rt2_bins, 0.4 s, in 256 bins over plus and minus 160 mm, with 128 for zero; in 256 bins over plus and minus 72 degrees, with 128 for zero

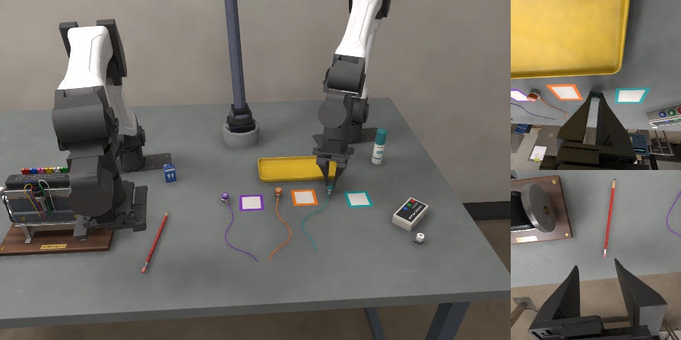R 398 -294 115, -5 3 -100, 5 100 3, 61. L 274 164 25, 37 -18 -91, 46 89 1, 14. Camera 1023 -174 656, -79 16 -59, 21 98 -1

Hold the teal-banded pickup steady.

0 117 159 139 140 112 152 133 136 109 166 118 121 108 240
